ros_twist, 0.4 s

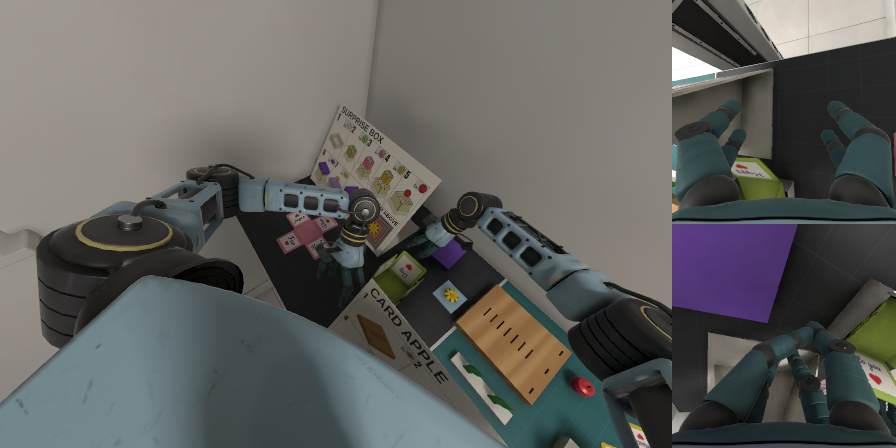R 516 -11 50, -13 32 -94, -99 -2 13, 0, tips 19 22 123, 19 32 139, -19 10 140, -19 -11 140. L 263 125 102, -61 -7 -79, 38 85 -37, 90, tips 19 53 131, 19 -53 131, -19 -53 131, -19 53 131. Base. Camera 114 37 665, 46 28 -84, 52 -86 0

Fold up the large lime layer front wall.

right_twist: {linear: {x: -0.001, y: 0.002, z: -0.003}, angular: {x: 0.00, y: 0.00, z: 0.00}}
right_gripper: {position: 0.000}
right_thumb: {thumb_x: 0.000, thumb_y: 0.000, thumb_z: 0.000}
right_index: {index_x: 0.000, index_y: 0.000, index_z: 0.000}
right_middle: {middle_x: 0.000, middle_y: 0.000, middle_z: 0.000}
right_ring: {ring_x: 0.000, ring_y: 0.000, ring_z: 0.000}
left_twist: {linear: {x: 0.005, y: 0.000, z: -0.011}, angular: {x: 0.00, y: 0.00, z: 0.00}}
left_gripper: {position: 0.090}
left_thumb: {thumb_x: 0.000, thumb_y: 0.000, thumb_z: 0.000}
left_index: {index_x: 0.000, index_y: 0.000, index_z: 0.000}
left_middle: {middle_x: 0.000, middle_y: 0.000, middle_z: 0.000}
left_ring: {ring_x: 0.000, ring_y: 0.000, ring_z: 0.000}
cmd_vel: {linear: {x: 0.000, y: 0.000}, angular: {z: 0.000}}
